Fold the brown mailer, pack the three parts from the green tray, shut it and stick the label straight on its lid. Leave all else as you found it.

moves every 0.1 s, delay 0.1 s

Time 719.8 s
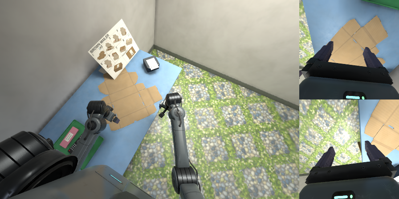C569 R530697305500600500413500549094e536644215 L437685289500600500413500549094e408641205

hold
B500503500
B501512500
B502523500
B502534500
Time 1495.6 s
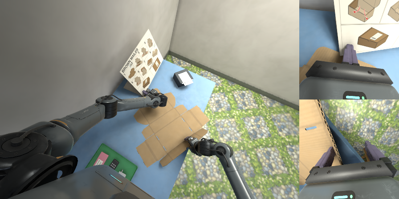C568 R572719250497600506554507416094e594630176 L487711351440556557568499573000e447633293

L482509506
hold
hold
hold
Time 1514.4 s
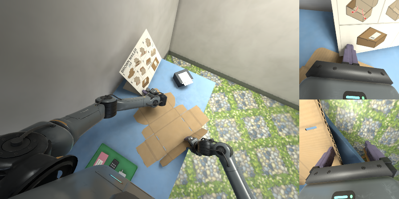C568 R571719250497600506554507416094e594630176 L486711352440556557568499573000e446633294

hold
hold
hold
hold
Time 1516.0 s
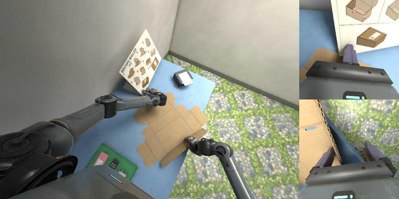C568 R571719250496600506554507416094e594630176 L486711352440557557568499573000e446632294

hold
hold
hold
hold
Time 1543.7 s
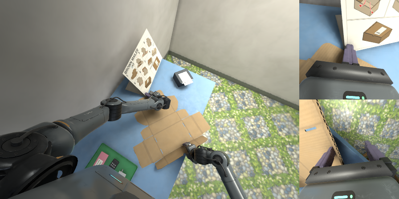C568 R566718241499600505541505409094e592630169 L491712348439557556567500574000e452633292

R504511484
L486504508
hold
L486504508
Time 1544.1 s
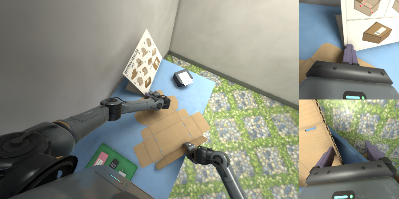C568 R566719239498600505541505409094e592630167 L492713347440557556568499574000e452633291

hold
hold
hold
hold
hold
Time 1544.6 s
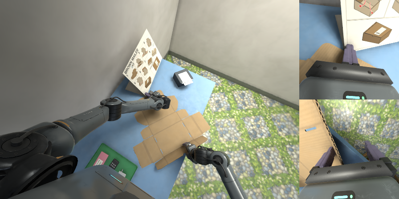C568 R566719239498600505541505409094e592630167 L492713347440557556568499574000e452633291

hold
hold
hold
hold
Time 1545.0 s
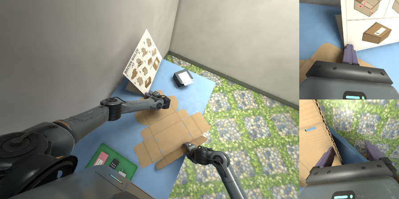C568 R566719239498600505541505409094e592630167 L492713347440557556568499574000e452633291

hold
hold
hold
hold
hold
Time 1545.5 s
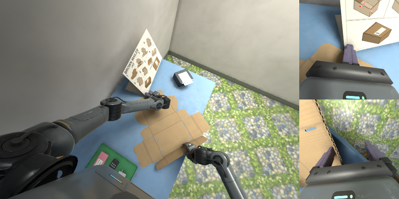C568 R566719239499600505541505409094e592630167 L492713347440557556568499574000e452633291

hold
hold
hold
hold
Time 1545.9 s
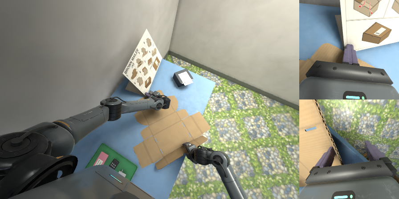C568 R566719239499600505541505409094e592630167 L492713347440557556568499574000e452633291

hold
hold
hold
hold
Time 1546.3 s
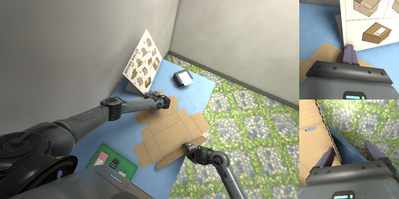C568 R566719239499600505541505409094e592630167 L492713347440557556568499574000e452633291

hold
hold
L486505507
hold
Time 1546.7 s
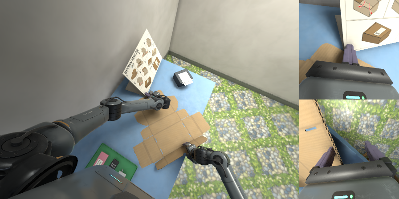C568 R566719239499600505541505409094e592630167 L492713347440557556568499574000e452633291

hold
hold
L485505507
hold
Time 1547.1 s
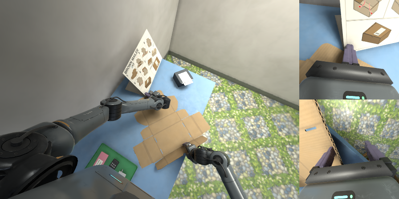C568 R566719239498600505541505409094e592630167 L492713347440557556568499574000e452633291

L485506508
hold
hold
L484506508
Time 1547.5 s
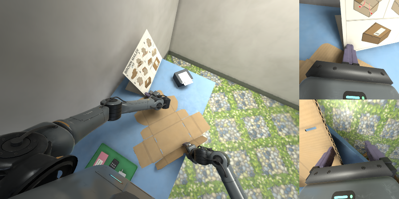C568 R566719239498600505541505409094e592630167 L492713347440557556568499574000e452633291

R504512485
hold
hold
L484506509
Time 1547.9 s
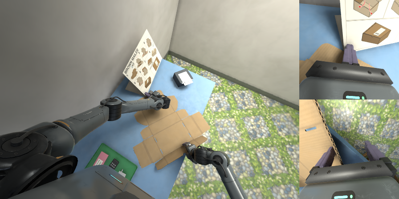C568 R566719239498600505541505409094e592630167 L492713347440557556568499574000e452633291

hold
hold
hold
hold
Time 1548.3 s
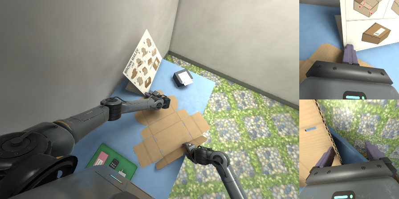C568 R566718241498600505542505409094e592629169 L491712349439557556567499574000e452632292

hold
hold
hold
hold
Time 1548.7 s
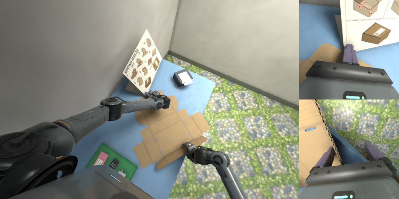C568 R566719239498600505541505409094e592630167 L492713348440557556568499574000e452633291

hold
hold
hold
hold
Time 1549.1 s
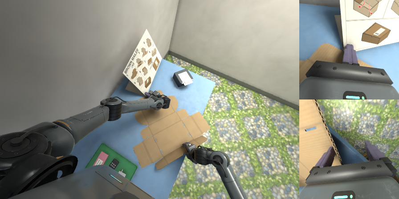C568 R566719239498600505541505409094e592630167 L492713348440557556568499574000e452633291

hold
hold
hold
hold
hold
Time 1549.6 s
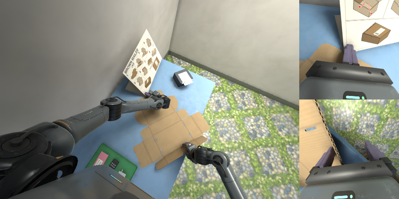C568 R566719239498600505541505409094e592630167 L492713348440557556568499574000e452633291

hold
hold
hold
hold
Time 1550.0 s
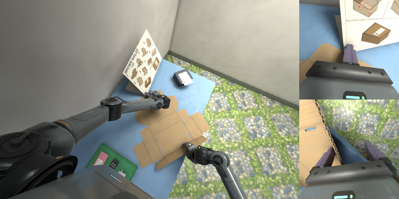C568 R566719239498600505541505409094e592630167 L492713348440557556568499574000e452633291

hold
hold
hold
hold
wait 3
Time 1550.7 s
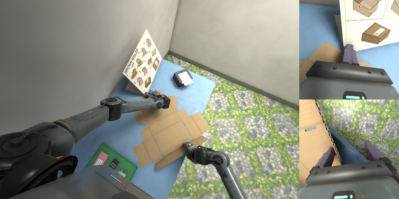C568 R566719239498600505541505409094e592630167 L492713348440557556568499573000e452633291

hold
hold
hold
hold
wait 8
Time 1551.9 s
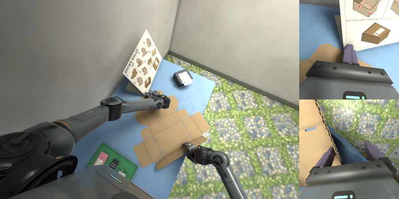C568 R566719239498600505541505409094e592630167 L492713348440557556568499574000e452633291

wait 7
L484506507
hold
hold
hold
hold
hold
hold
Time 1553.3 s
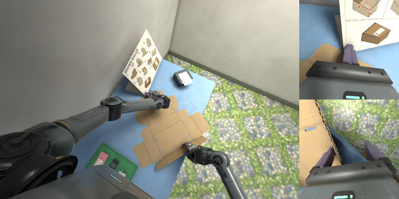C568 R566719239498600505542505409094e592630167 L492713348440557556568499573000e452633291

hold
hold
hold
L484506507
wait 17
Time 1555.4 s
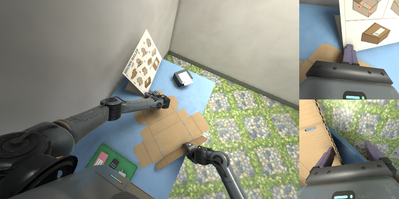C568 R566719239498600505542505409094e592630167 L491713348440557556568499573000e452633291

hold
L484506507
hold
hold
hold
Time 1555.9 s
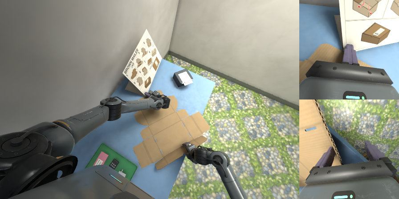C568 R566719239498600505542505409094e592630167 L491713348440557556568499573000e452633291

L483506508
hold
hold
hold
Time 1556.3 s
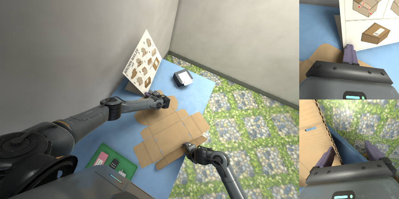C568 R566719239498600505542505409094e592630167 L491713348440557556568499573000e452633291

hold
L483506508
hold
L482506509
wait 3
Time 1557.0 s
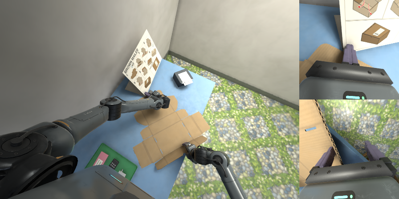C568 R566719239498600505542505409094e592630167 L491713348440557556568499573000e452633291

hold
hold
hold
hold
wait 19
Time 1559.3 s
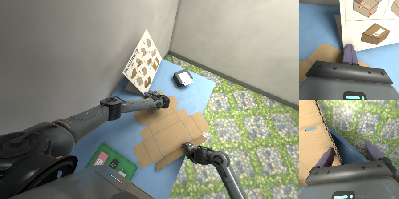C568 R566719240498600505542505409094e592630167 L491713348440557556567499574000e452633291

hold
hold
hold
hold
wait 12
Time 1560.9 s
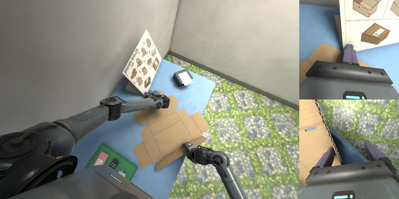C568 R566719240498600505542505409094e592630167 L491713348440557556568499574000e452633291

hold
hold
hold
hold
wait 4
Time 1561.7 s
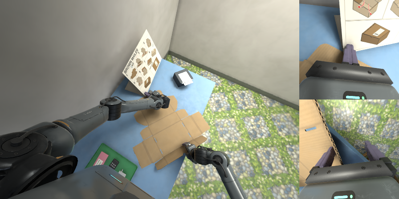C568 R566719240498600505542505409094e592630167 L491713348440557556568499574000e452633291

hold
hold
hold
hold
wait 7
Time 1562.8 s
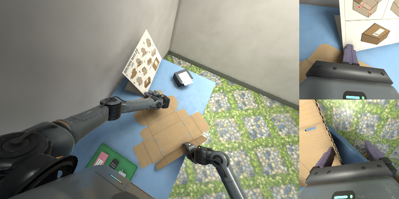C568 R566719240498600505542506409094e592630167 L491713348440557556568499574000e452633291

hold
hold
hold
L485506507
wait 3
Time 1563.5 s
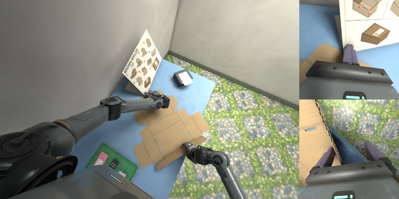C568 R565719240498600505542505409094e592630167 L491713348440557556568499574000e452633291

hold
hold
hold
hold
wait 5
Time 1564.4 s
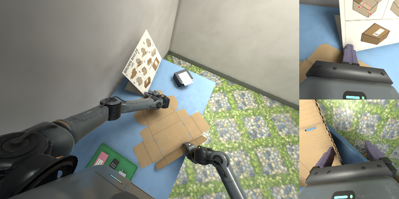C568 R565719240498600505542506409094e592630167 L491713348440557556568499574000e452633291

hold
hold
L485506507
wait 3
L485507508
hold
hold
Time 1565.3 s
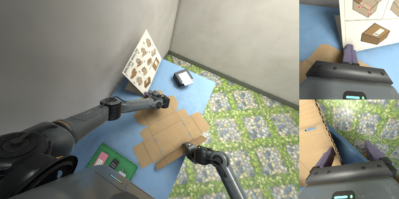C568 R565719240498600505542506409094e592630167 L491713348439556556567499574000e452633291

hold
hold
hold
hold
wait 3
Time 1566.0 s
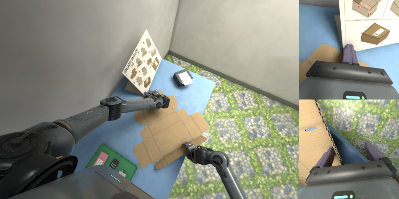C568 R565719240498600505542506409094e592630167 L490713348439556556568499574000e452633291

R506511484
hold
hold
hold
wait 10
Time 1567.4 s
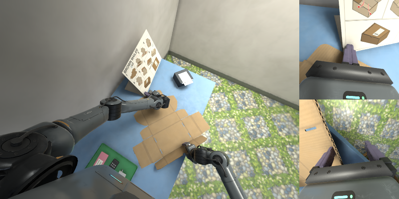C568 R565719240498600505542505409094e592630167 L490713348439556556568499574000e452633291

hold
hold
hold
hold
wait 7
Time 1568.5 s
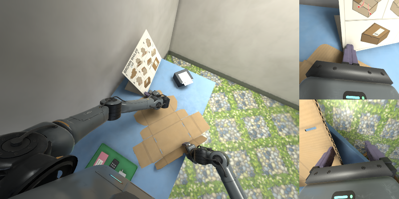C568 R565719240498600505542505409094e592630167 L490713349439556556568499574000e452633291

hold
hold
hold
hold
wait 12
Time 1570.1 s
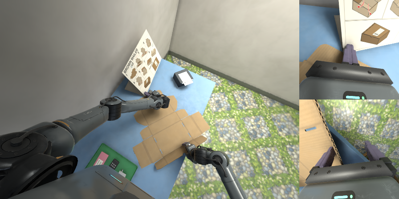C568 R565719240498600505542505409094e592630167 L490713349439556556568499574000e452633291

hold
hold
hold
hold
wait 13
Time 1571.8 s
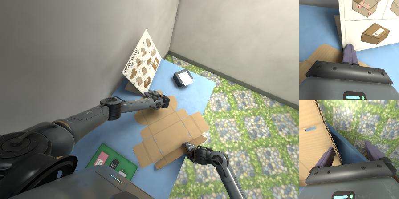C568 R565719240498600505542505409094e592630167 L490713349439556556568499574000e452633291

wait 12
L486506507
hold
L485506507
R507512485
hold
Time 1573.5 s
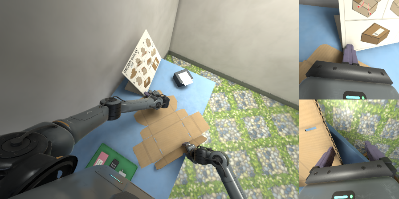C568 R565719240498600505542505409094e592630167 L490713349440557556568499574000e452633291

hold
L485506508
hold
hold
L484506508
hold
R506512485
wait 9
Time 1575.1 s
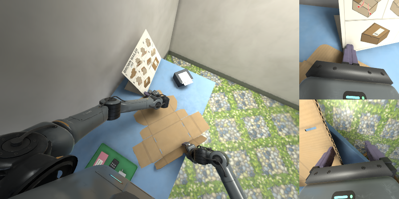C568 R565718241498600505543506410094e592630169 L489712350439557556567499574000e451632293

hold
hold
hold
hold
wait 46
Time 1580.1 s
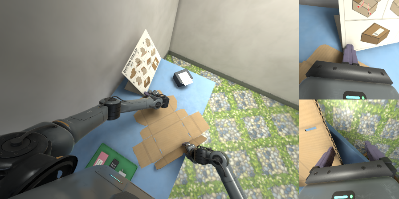C568 R565718241498600505543505410094e592630169 L488712351439556556567499574000e450632293

hold
hold
hold
hold
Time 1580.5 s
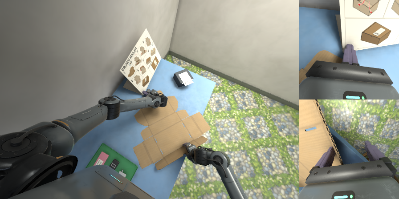C568 R566719239499600505542505409094e593630167 L487714351439556556568499574000e450633292

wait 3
R502508491 L503501496
R501504494 L507497493
R499500497 L513490489
R497495501 L517484487
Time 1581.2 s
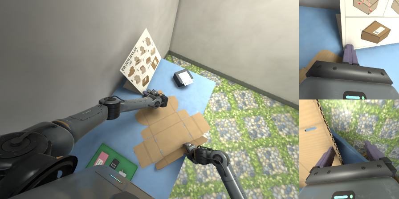C568 R566718240500600502541502409094e592630170 L487713351439556556567500574000e450632293

R496489507497498499500e501501518 L515478481
R496483512499495499500e507496522 L510473475
R495482512499496500500e510493523 L507472473
R495483509499499500460e510493521 L507473473
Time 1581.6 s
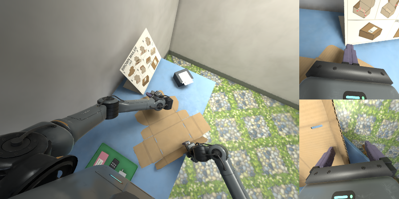C568 R564713243501600500544499410094e593630177 L493703343439556556567499574000e447632294

R497487506499500500460e507494515 L506478479
R498493503499500500460e505495509 L504486486
L502494493
R500500501500500500460
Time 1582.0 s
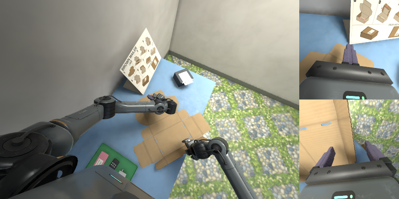C568 R562707246501600499545498411090e597627184 L496693334439556556567499574000e444633294

R500500500500500500460 L500500499
R500500500500500500460
R500500500500500500460
R500501500500500500467
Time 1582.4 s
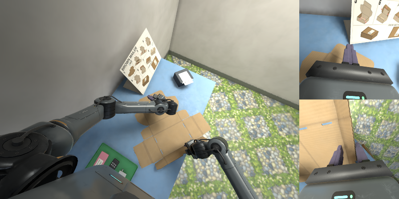C568 R562707246501600498545498411033e597627184 L496693333439556556567499574000e444633294

hold
hold
hold
R502504496
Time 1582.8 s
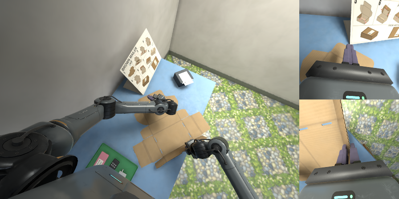C568 R562706247501600500545500411012e597627184 L496693333439556556567499574000e444633294

hold
hold
hold
hold
R502503496 L500500498499500499500
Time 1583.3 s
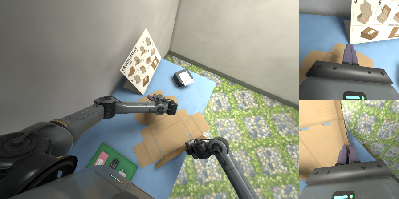C568 R562706247500600500545500411011e597627184 L496693333439556556567499574000e444633294

R502501496e504497505 L499500495499499497500
R501500496e505495506 L499499490498499494500
R501501495e504496505 L499498486496498491500
R500502497 L498498482495498488500
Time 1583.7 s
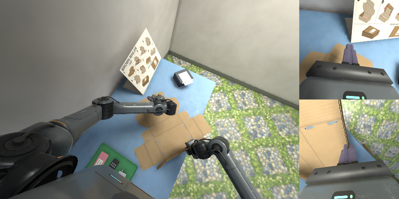C568 R562705246501600500545500411003e598625185 L496692330442562554566497575000e442634294

L497497480495497487500
R500502498499501500500 L498497479495497486500
R500502498500503500500e503496502 L499497479495497486500
R500502498500508500500e506493505 L498497479495497486500
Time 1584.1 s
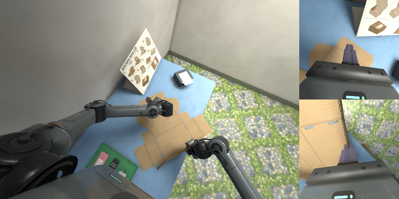C568 R562705246501600499544499410003e599625185 L495691322455576546562489578000e432638290

R499502498499512499500e506493506 L499497479495497486500
R495502495499514499500e504495505 L499496480495498486500
R491502494500515499500e504495504 L499496479494498486500
R485502493500516499500e502498507 L498497479494497486500
